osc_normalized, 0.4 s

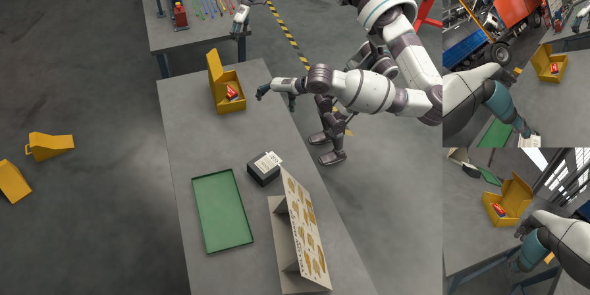R 606 -341 968, 14 11 -98, 75 64 18, 65, tips 21 15 153, 30 101 155, 6 101 155. L 649 421 1164, 13 -12 -98, -76 63 -18, 119, tips 21 13 152, 34 -130 153, 9 -130 154. Base. Camera 1013 1292 2149, -7 -58 -81, -97 23 -8

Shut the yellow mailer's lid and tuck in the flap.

[0.229, 0.092, -0.037, -0.015, 0.037, 0.225, -0.42, 0.002, -0.058, 0.000, 0.000, 0.061, 0.000, 0.000, 0.061, 0.000, 0.300, -0.626, -0.026, 0.075, 0.201, 0.222, -0.62, 0.000, -0.082, 0.005, -0.001, 0.110, 0.007, 0.000, 0.089, 0.000, 0.000, 0.000, 0.000]
